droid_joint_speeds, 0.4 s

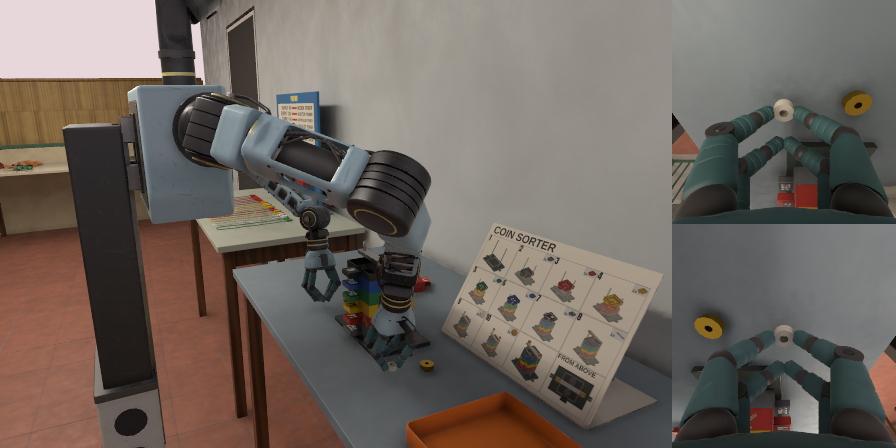R joints 69 51 -113 99 -105 44 55, 393 -194 42, 0 21 -98, -100 3 1, 15, tips 19 -16 130, 19 16 130, -19 7 128, -19 -6 127. L joints 66 47 -108 95 -104 48 51, 406 171 42, -2 -21 -98, 100 -4 -1, 16, tips 19 16 131, 19 -17 131, -19 -7 128, -19 6 128. Torso joints 879. Base. Camera -83 -973 567, 41 88 -25, 90 -43 -2

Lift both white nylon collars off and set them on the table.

[-0.06, -0.05, 0.00, -0.09, 0.00, -0.05, -0.03, 0.84, 0.000, -0.024, 0.008, 0.000, 0.034, 0.012, 0.000, 0.012, 0.003, 0.000, -0.013, 0.005, -0.06, -0.05, 0.00, -0.10, -0.01, -0.05, -0.01, 0.84, 0.000, 0.028, 0.008, 0.000, -0.041, 0.013, 0.000, -0.014, 0.004, 0.000, 0.014, 0.004, 0.000, 0.000, 0.000, 0.000]
